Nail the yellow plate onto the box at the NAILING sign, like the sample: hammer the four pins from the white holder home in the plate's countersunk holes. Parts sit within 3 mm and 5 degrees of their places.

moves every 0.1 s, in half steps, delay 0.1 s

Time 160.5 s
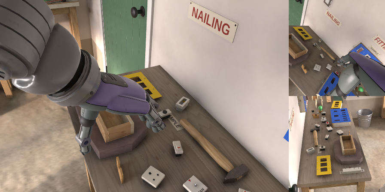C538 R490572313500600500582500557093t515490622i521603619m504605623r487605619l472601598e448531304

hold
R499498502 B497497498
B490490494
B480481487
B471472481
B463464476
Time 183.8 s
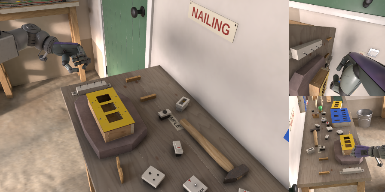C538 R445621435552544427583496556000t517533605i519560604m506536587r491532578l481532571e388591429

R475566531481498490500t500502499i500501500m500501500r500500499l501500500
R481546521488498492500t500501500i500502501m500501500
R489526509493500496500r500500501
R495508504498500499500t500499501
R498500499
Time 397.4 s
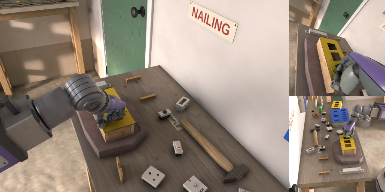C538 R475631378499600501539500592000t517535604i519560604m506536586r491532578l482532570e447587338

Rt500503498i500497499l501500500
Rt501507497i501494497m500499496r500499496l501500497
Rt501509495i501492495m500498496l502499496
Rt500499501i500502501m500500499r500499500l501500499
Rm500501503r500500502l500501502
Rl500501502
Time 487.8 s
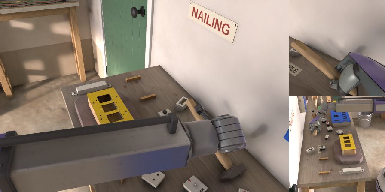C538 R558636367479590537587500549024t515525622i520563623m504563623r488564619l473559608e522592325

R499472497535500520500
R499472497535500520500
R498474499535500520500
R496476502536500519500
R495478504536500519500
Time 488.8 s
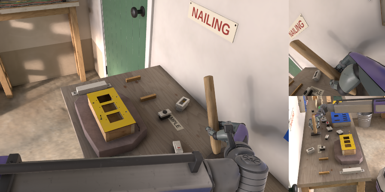C538 R556624370455543578587500550024t514525622i520563623m504564623r488565619l473559608e530603311

R491488511535500520500
R490486512535500520500
R490488512533500519500
R488490514531500518500
R488498518521500512500
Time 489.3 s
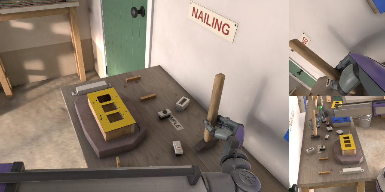C538 R554620373450510586587500550023t512525622i520563623m504564623r488565619l473559608e530614312

R487506520t504532487i500481494r500495499
R491506513
hold
R498498499
hold
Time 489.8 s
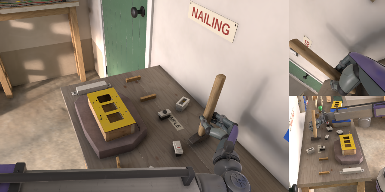C538 R552621377450500587587500550023t512525622i520563623m504564623r488565619l473559608e529620315

Rt505532486
hold
hold
R494496506498500499500
R488496514497500498500
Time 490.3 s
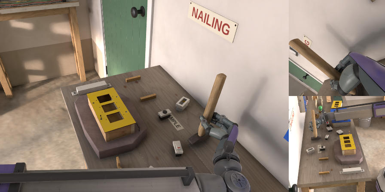C538 R552621377450500587587500550023t513525622i520563623m504564623r488565619l473559608e529620315

R482494527495500497500
R478494533495500497500
R475494538493500496500
R476496537493500496500
R482500527495500497500t505532487r500495499
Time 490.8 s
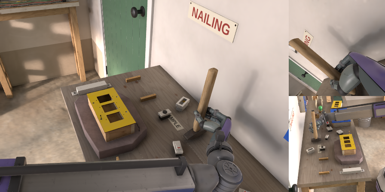C538 R548621384450505587587500550023t513525622i520563623m504564623r488565619l473559608e525618321

R489504517497500498500
hold
hold
hold
hold
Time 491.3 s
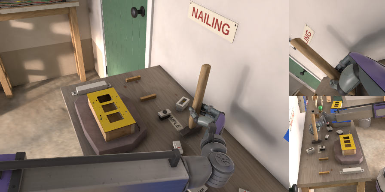C538 R546622388450508586587500550023t514525622i520563623m504564623r487564619l473559608e523617324

R498500499
R498504499
R498506499
R498506499
R498506499
R498496499
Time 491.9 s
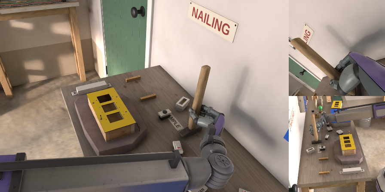C538 R546623388450508586587500550023t515525622i520563623m504564623r487564619l473559608e523618324

hold
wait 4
Rt502523493i500487497m501492497r500497499
R499498497t500507498i500496499m500498499r500499500
Rt500499500i500501500m500501500r500501500
Rl500501500
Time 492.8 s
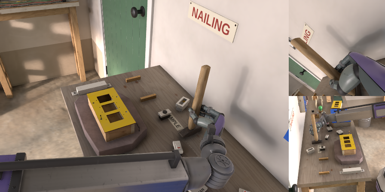C538 R546623388450508586587500550024t515524622i520563623m504564623r487564619l473559608e523618324

Ri500501500m500501500r500502500l500502500
Rt500500499i500501500m500501500
Rt500498500i500504500m500503500r500504500l500504500
Rt500496500i500511500m500508500r500507500l500508500
Rt501493500i500512500m500511500r500510500l500511500
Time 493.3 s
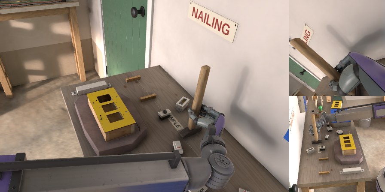C538 R546623388450508586587500550030t515521622i520566623m504566624r487567619l473561608e523618324

Rt501491500i501511500m500512500r500511500l500515499
Rt500491500i501509500m500511499r500511500l499516498
Rt500491500i501509500m500511499r500511500l499516497
Rt500492500i500509499m500510499r500510500l500510498
Rt500496500l500508498
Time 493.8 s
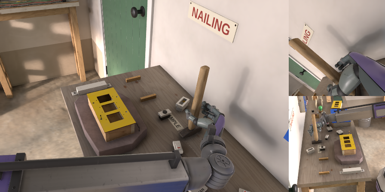C538 R546623388450508586587500550058t515510622i521583623m504583623r487583620l472582606e523618324

hold
hold
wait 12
Ri500501500
Rt519505501i501507499m500505501r500502500
Rt544532495i503529489m500522499r499512498l498503499
